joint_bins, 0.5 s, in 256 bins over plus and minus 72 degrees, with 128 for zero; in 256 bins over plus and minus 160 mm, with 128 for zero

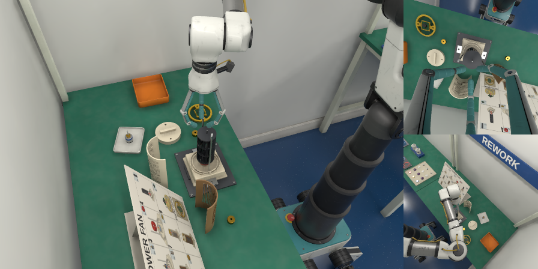R joints 76 49 -84 121 79 -91 -4, 499 -168 266, 0 0 -100, 24 97 0, 30, tips 0 -20 199, 19 11 200, -19 11 199. Torso joints 533. Base. Camera 701 428 979, -20 -60 -78, -96 29 3

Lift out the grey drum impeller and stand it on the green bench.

126 130 128 132 126 128 141 44 128 128 128 128 128 128 128 128 128 128 128 128 128
